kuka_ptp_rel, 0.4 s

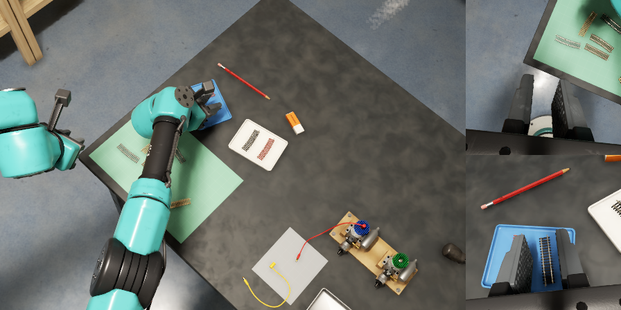R joints -20 86 22 107 -46 71, 927 62 66, 79 -28 -55, -34 -94 -1, 28. L joints -5 25 106 120 -31 51, 616 208 211, 52 11 -85, 8 -99 -8, 23. Camera 376 -253 1234, 37 15 -92, 54 -84 8

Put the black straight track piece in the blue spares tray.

R: PTP_REL {A1 -2.08, A2 -12.43, A3 20.10, A4 -6.69, A5 -0.08, A6 10.89}
R: GRIP(39.8)
